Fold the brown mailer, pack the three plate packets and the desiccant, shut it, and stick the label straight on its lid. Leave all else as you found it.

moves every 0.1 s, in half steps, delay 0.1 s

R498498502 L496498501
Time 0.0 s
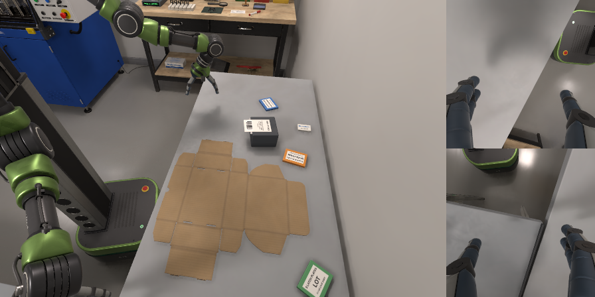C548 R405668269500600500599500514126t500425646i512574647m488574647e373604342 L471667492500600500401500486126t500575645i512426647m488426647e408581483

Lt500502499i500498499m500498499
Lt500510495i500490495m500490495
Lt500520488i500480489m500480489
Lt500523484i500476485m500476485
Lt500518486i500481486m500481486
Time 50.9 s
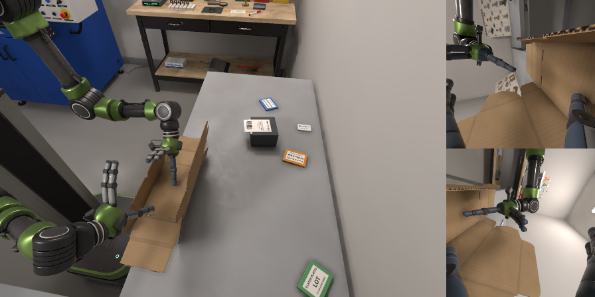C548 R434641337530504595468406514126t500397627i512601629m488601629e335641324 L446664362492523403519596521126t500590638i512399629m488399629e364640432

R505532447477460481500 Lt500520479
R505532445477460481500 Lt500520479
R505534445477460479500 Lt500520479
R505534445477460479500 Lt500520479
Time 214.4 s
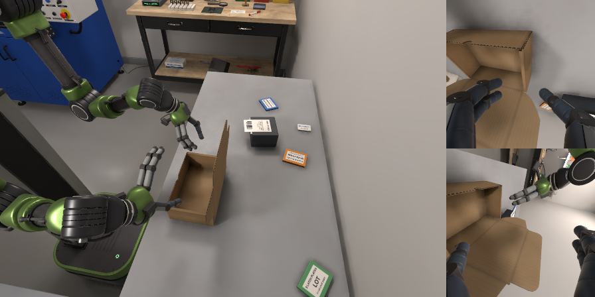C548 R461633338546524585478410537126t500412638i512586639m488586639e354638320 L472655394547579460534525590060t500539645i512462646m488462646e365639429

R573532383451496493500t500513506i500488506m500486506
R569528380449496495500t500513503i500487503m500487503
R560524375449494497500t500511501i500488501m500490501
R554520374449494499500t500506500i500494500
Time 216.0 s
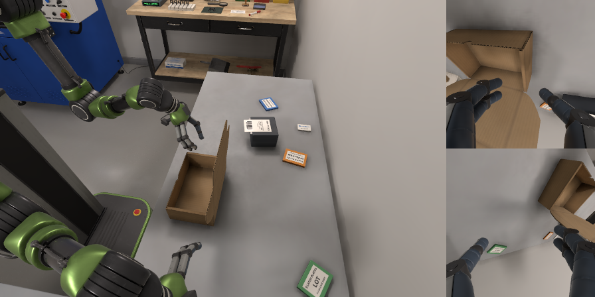C548 R484643279536578551469458585107t500437646i512562647m488562647e384618301 L472655394547579460534525590060t500539645i512462646m488462646e365639429

hold
B503499503
B510496512
B521491524
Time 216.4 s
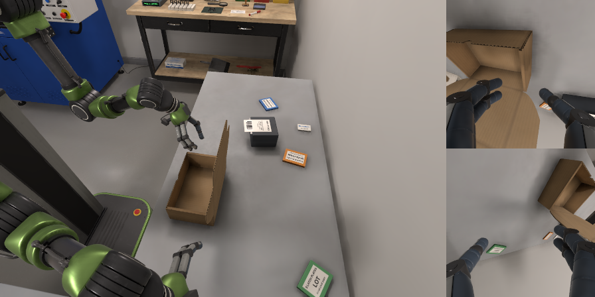C548 R485643280535578552468458585108t500437646i512562647m488562647e384618301 L473655395547579460534525591060t500539645i512462646m488462646e365639429

B532486536
B542483546
B549481553
B553480557
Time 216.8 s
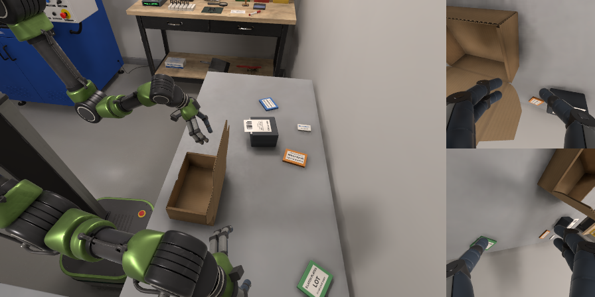C548 R508643291530578555459458581108t500437646i512562647m488562647e403618301 L483655404551579466524525594060t500539645i512462646m488462646e372639427

B553480558
B550481556
B545483551
B537485542
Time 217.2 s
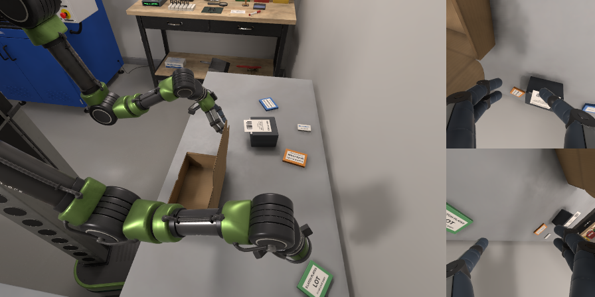C548 R542644312520578559447458574108t500437646i512562647m488562647e435618305 L499655419556579474508525596060t500539645i512462646m488462646e385639424

B527489531
B515493518
hold
hold
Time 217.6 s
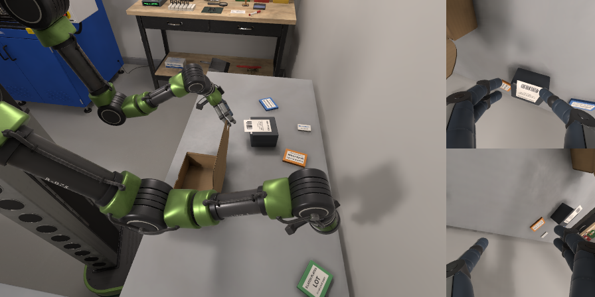C548 R556644324515578561441458569108t500437646i512562647m488562647e453618310 L505655428558579479501525597060t500539645i512462646m488462646e391640423

R492494501
hold
hold
hold
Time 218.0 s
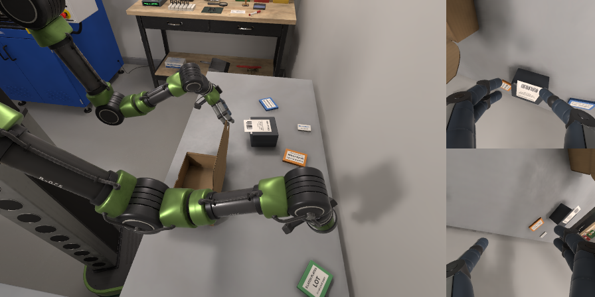C548 R554643324516578561441458569108t500437646i512562647m488562647e453618310 L503654428558579479501525597060t500539645i512462646m488462646e391639423

hold
hold
hold
R496500501 L496502501
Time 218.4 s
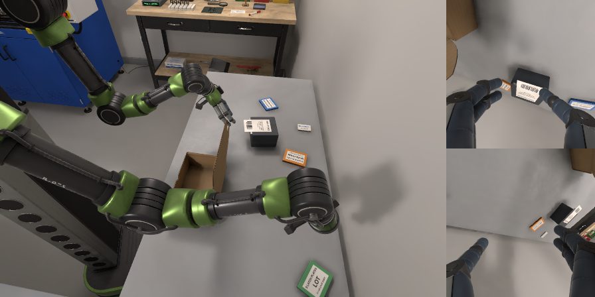C548 R555643324516578561441458569108t500437646i512562647m488562647e453618310 L504655428558579479501525597060t500539645i512462646m488462646e392639423

R498514500e504514499 L498516500e504516499
R500534502e504532499 L500534502e504534499
R498550502e502548500 L500550502e504550499
R498554502e502554500 L500554502e504556499
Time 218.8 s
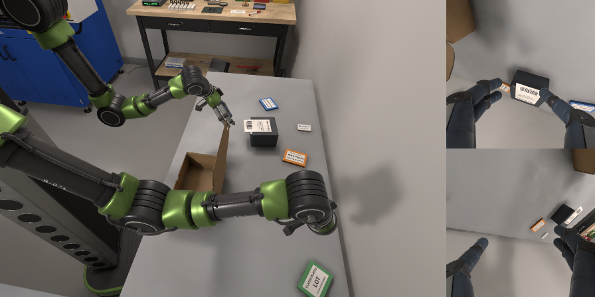C548 R555647324516578561441458569108t500437646i512562647m488562647e453620310 L504658427558579479501525597060t500539645i512462646m488462646e391641423

R498548500e504550499 L498548500e504552499
R498532500e504536499 L496534501e504538499
L496516501
hold
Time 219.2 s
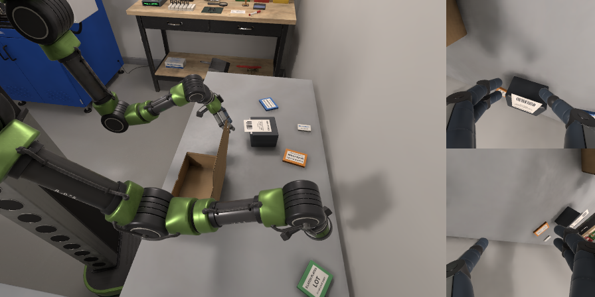C548 R555654324516578561441458569108t500437646i512562647m488562647e453628310 L504665428558579479501525597060t500539645i512462646m488462646e392650423

R496500501
L498500500
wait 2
R503506492494498499500
R507514479488496500500
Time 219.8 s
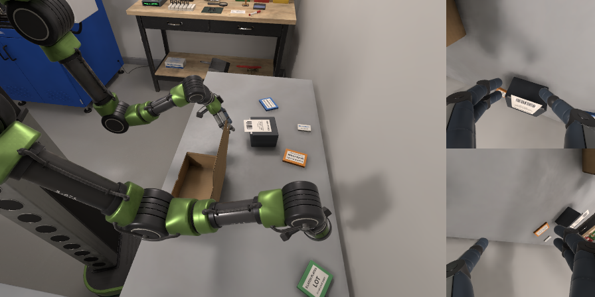C548 R555654324516578561441458569108t500437646i512562647m488562647e453629310 L504666427558579479501525597060t500539645i512462646m488462646e392651423

R514528458478494499500
R522538440468490500500
R524546426460488501500
R526548420456486502500
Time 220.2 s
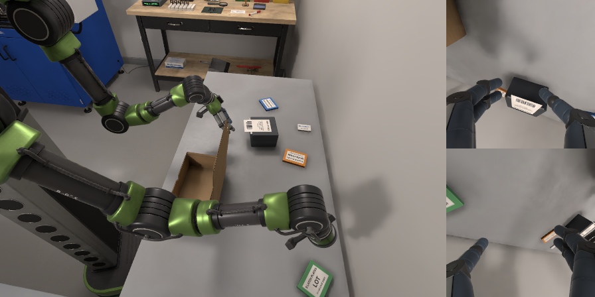C548 R558659317513585551438467571108t500437646i512562647m488562647e455627309 L504666427558579479501525597060t500539645i512462646m488462646e392651423

R521546416454484502500
R519542415454482502500
R513536418454480504500
R511532418456480506500
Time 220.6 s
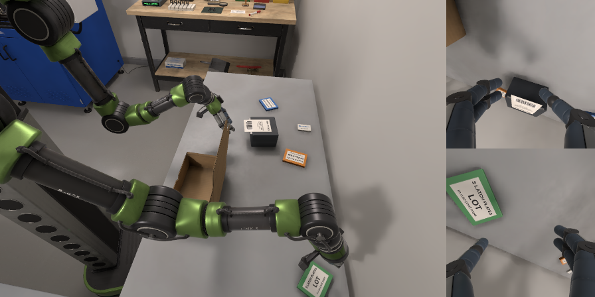C548 R561667303508595530432483572108t500437646i512562647m488562647e459623308 L504666427558579479501525597060t500539645i512462646m488462646e392651423

R508528422457480508500
R506522427459480508500
R504516441467484507500
R502510457474488505500
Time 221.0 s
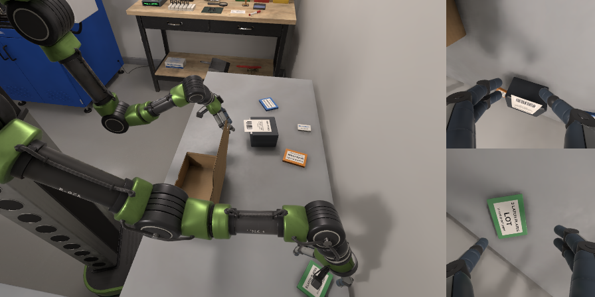C548 R563672290502600508425496566108t500437646i512562647m488562647e462620307 L504666427558579479501525597060t500539645i512462646m488462646e392651423

R501504476
R498500488492496501500
hold
hold
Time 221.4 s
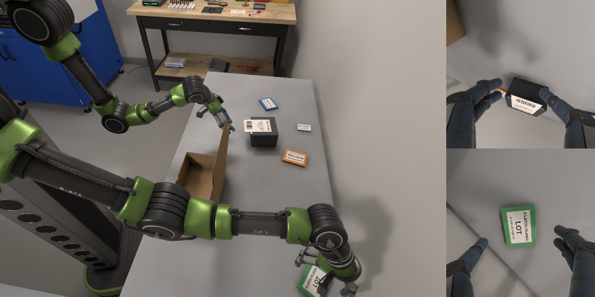C548 R564673286500600500422500563108t500437646i512562647m488562647e464618307 L504666427558579479501525597060t500539645i512462646m488462646e392651423

hold
hold
hold
R496498503
hold
R496496503
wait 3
R498512500t500504500i500497500m500497500
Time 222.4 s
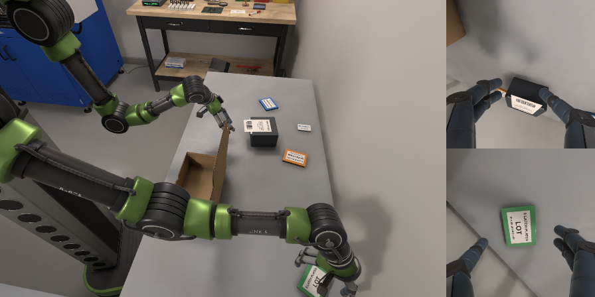C548 R563673286500600500422500563108t500437646i512562647m488562647e464618307 L504666427558579479501525597060t500539645i512462646m488462646e392651423

R497530496t500505500i500496500m500496500
R497550494i500496500
R497560494t500504500i500496500m500496500
R497556496i500496500m500496500
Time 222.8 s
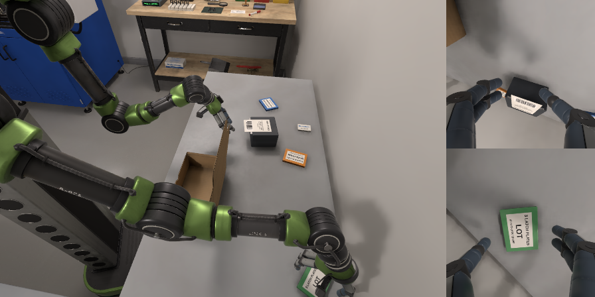C548 R563678285499600500422500563099t500442646i512558647m488559647e464618307 L504666427558579479501525597060t500539645i512462646m488462646e392651423

R496544499t500506500i500496500m500496500
R496524501t500501500i500498500m500498500
R496510501
hold
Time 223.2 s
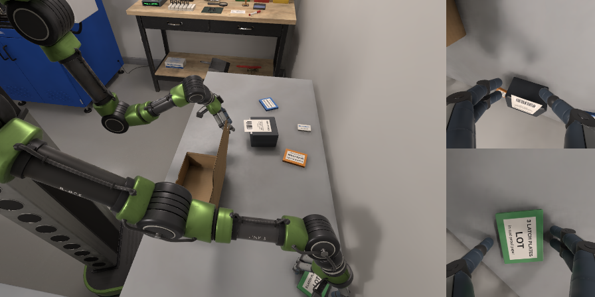C548 R563685285500600500422500563092t500446646i512555647m488555647e465617306 L504666427558579479501525597060t500539645i512462646m488462646e392650423

hold
hold
Rt500508500i500492500m500492500
Rt500512500i500488500m500488500
Rt500512500i500488500m500488500
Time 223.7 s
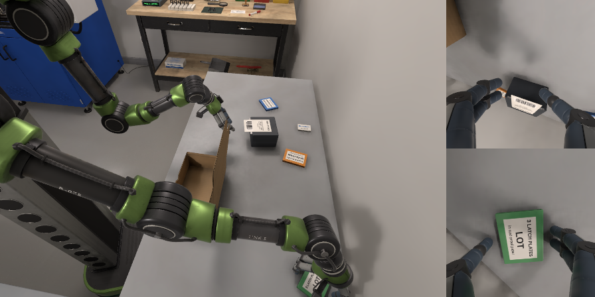C548 R564685285499600500422499563092t500446646i512555647m488555647e465616306 L504666428558579479501525597060t500539645i512462646m488462646e392650423

Rt500512500i500487500m500487500
Rt500511500i500488500m500488500
Rt500505500i500494500m500489500
Ri500498500m500498500
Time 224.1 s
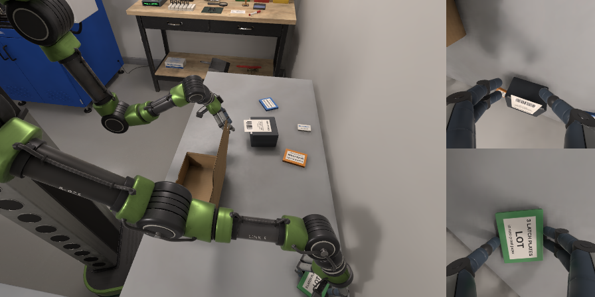C548 R564685285500600500422500563067t500458646i512543646m488543646e465616306 L504666428558579479501525597060t500539645i512462646m488462646e392650423

Rt500510499i500493500m500493500
Rt500517497i500488499m500488499
Rt500519497i500485499m500486499
Rt500519496i500483498m500484498
Rt500518497
Rm500483498
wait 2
R496494501
R496480501
R500452500497500496500
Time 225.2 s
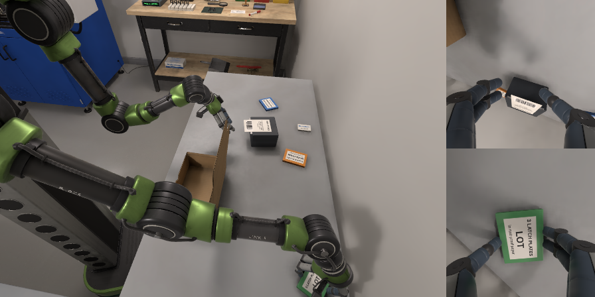C548 R563685285499600500422499563064t500461645i512542646m488542646e465616306 L504666428558579479501525597060t500539645i512462646m488462646e392651423

R508420503497498492500
R519392508494494485500
R526374513493490477500
R531364520490488471500
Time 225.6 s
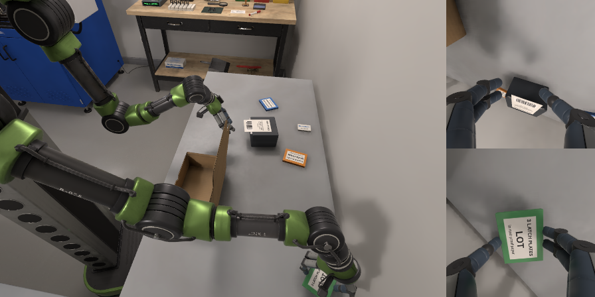C548 R566673285504600498421505562064t500461645i512542646m488542646e463619307 L504666427558579479501525597060t500539645i512462646m488462646e392651423

R530360526490486469500
R523358535488486469500
R514360541488486469500
R502358548490484469500
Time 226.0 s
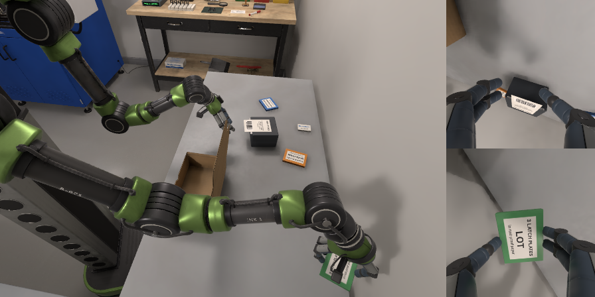C548 R571652289521598493419521555064t500461645i512542646m488542646e461621309 L504666427558579479501525597060t500539645i512462646m488462646e392651423

R491360556490484469500
R480366563490484471500
R471372570490484471500
R462378578492484473500
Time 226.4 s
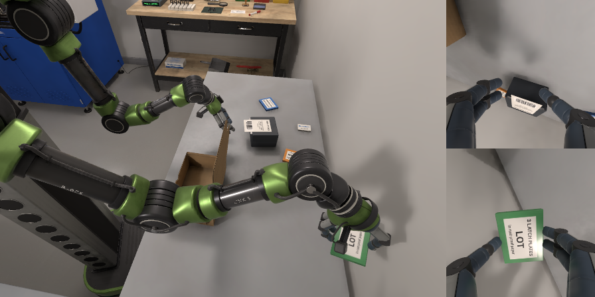C548 R570630297538592490420538546064t500461645i512542646m488542646e458624313 L504666427558579479501525597060t500539645i512462646m488462646e392651423

R453384583495484474500
R443392588495482478500
R438400591495482478500
R428412594498480482500
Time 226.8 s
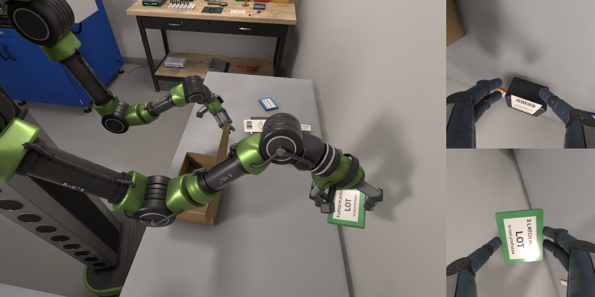C548 R564612310551586491422550537064t500461645i512542646m488542646e455628318 L504666428558579479501525597060t500539645i512462646m488462646e392651423

R423420599498480482500
R415432602500480486500
R411440603500480488500
R407450603503478492500
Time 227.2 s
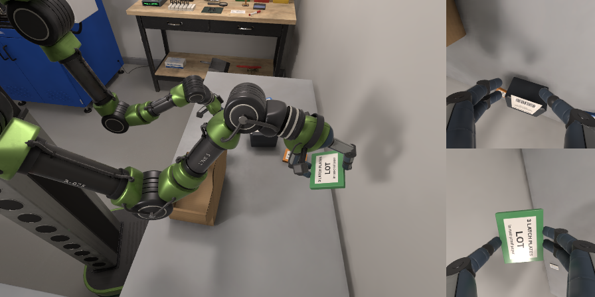C548 R552600326560580496424558528064t500461645i512542646m488542646e451631324 L504666428558579479501525597060t500539645i512462646m488462646e392651423

R403460604503478494500
R399470604504476497500
R397480605502476500500
R393488603502474502500
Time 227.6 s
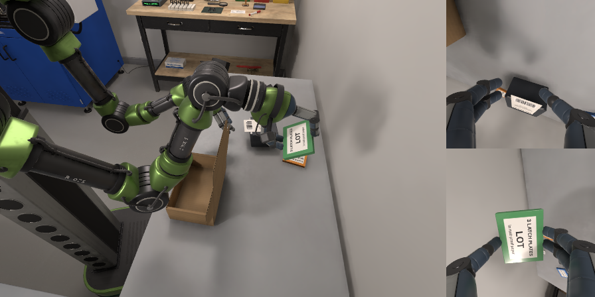C548 R537594342563578505423561520064t500461645i512542646m488542646e446634330 L504666428558579479501525597060t500539645i512462646m488462646e392651423

R393498601503474506500
R390508598503474508500
R388514596504474512500
R387522592504474514500
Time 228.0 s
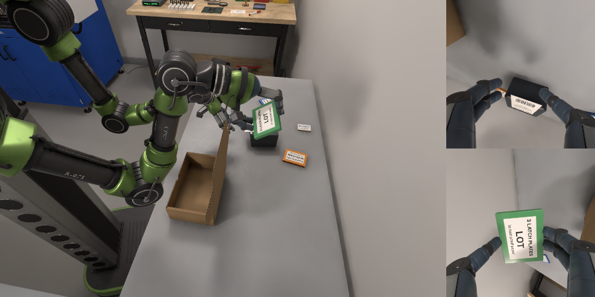C548 R521593359560579514420559510064t500461645i512542646m488542646e439637336 L504666428558579479501525597060t500539645i512462646m488462646e392650423

R387528588502474516500
R384536584501474520500
R383542578499474522500
R383550574499474524500
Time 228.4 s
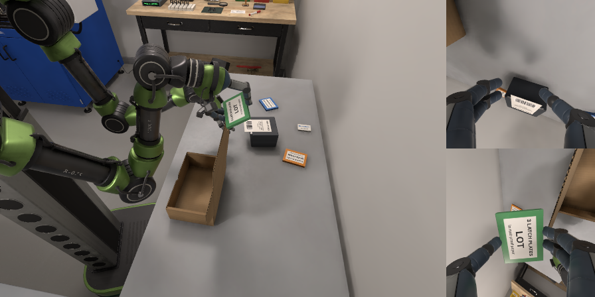C548 R503598373551583522415552499064t500461645i512542646m488542646e432640341 L504666428558579479501525597060t500539645i512462646m488462646e392650423

R384554568498476527500
R383562560494478529500
R384566552492480529500
R385576544490482532500
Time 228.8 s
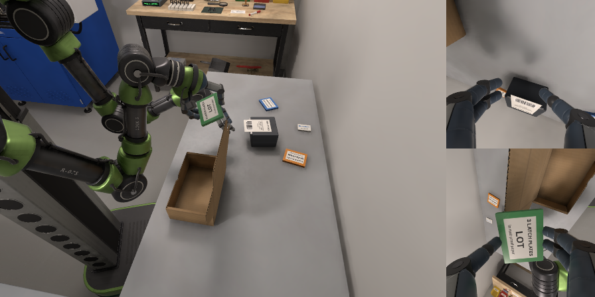C548 R484607384536590526409540487064t500461645i512542646m488542646e423642343 L504666428558579479501525597060t500539645i512462646m488462646e392650423

R387582533488484534500
R393592518485488536500
R404600505481494537500
R423608484479502535500
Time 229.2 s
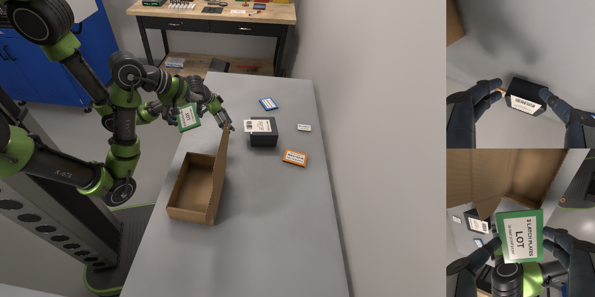C548 R467621389517596522405522477064t500461645i512542646m488542646e414646342 L504666428558579479501525597060t500539645i512462646m488462646e392650423

R443612463476510533500
R472612439478518529500
R497606420481526523500
R521596402484532516500
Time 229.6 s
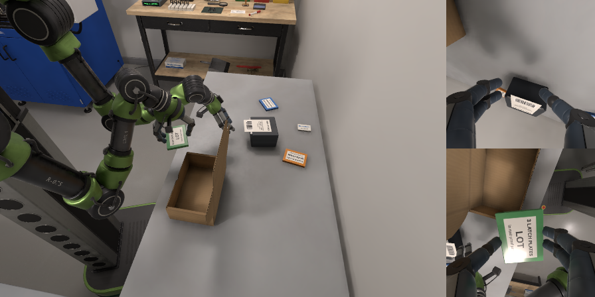C548 R458639383500600509402502481064t500461645i512542646m488542646e406650334 L504666428558579479501525597060t500539645i512462646m488462646e392650423

R536584392487536508500
R545570385488536502500
R548562380492536497500
R549556384493534495500
